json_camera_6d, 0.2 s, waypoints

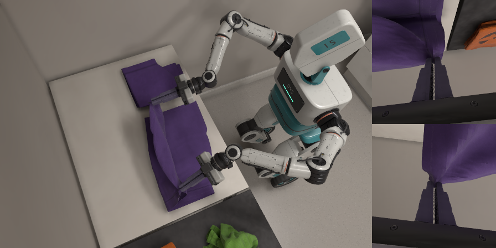R -138 -100 1423, -93 36 8, 30 86 -42, 4. L -11 257 1319, -76 59 28, 47 79 -38, 4. Base. Camera 2243, 6 -46 -89
{"right": {"position": [-0.138, -0.100, 1.423], "rotation": [0.223, 0.368, 0.903, 0.296, 0.857, -0.422], "gripper": 0.004}, "left": {"position": [-0.011, 0.257, 1.319], "rotation": [0.443, 0.156, 0.883, 0.475, 0.795, -0.378], "gripper": 0.004}, "base": [0.000, 0.000, 0.000]}

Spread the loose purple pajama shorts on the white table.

{"right": {"position": [-0.117, -0.100, 1.445], "rotation": [0.189, 0.387, 0.902, 0.262, 0.866, -0.426], "gripper": 0.004}, "left": {"position": [0.001, 0.257, 1.330], "rotation": [0.404, 0.175, 0.898, 0.489, 0.788, -0.374], "gripper": 0.006}, "base": [0.000, 0.000, 0.000]}
